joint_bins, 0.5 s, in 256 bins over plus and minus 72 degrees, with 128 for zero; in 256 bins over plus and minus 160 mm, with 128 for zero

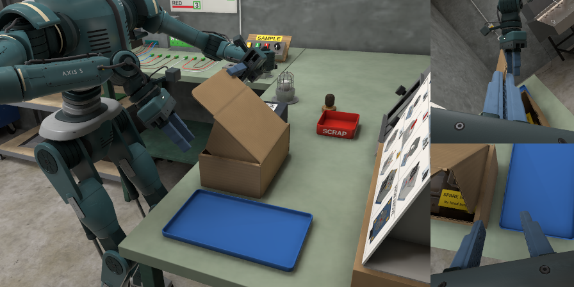R joints 88 68 -93 128 57 -63 47, 470 -229 149, 58 14 -80, 34 -94 8, 45. L joints 49 38 -54 87 -28 59 41, 469 31 225, -13 -99 10, -63 0 -78, 2. Torso joints 430. Base. Camera 876 -905 549, -39 79 -46, 91 42 -5

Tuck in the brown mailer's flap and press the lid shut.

144 98 134 72 194 90 18 255 120 125 136 129 109 135 72 0 128 128 128 128
